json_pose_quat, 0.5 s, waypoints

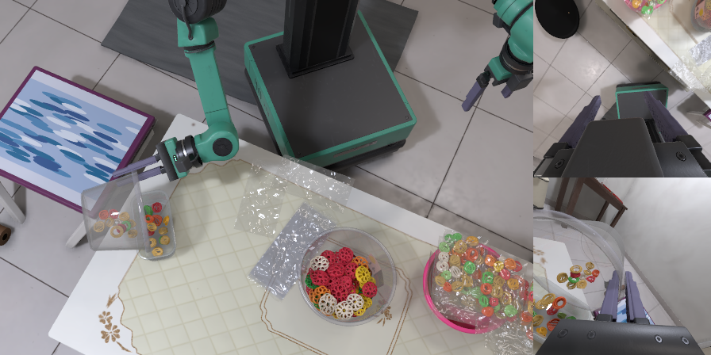R 254 -622 197, -6 -98 -20, -85 -5 52, 10. L 389 127 308, 0 0 -100, 0 -100 0, 80. Camera 753 -494 1282, -34 14 -93, 35 94 1
{"right": {"position": [0.254, -0.622, 0.197], "rotation": [0.563, 0.667, -0.395, 0.287], "gripper": 0.010}, "left": {"position": [0.389, 0.127, 0.308], "rotation": [0.001, -1.000, 0.000, 0.001], "gripper": 0.080}}

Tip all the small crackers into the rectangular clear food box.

{"right": {"position": [0.257, -0.597, 0.198], "rotation": [0.631, 0.610, -0.359, 0.317], "gripper": 0.007}}
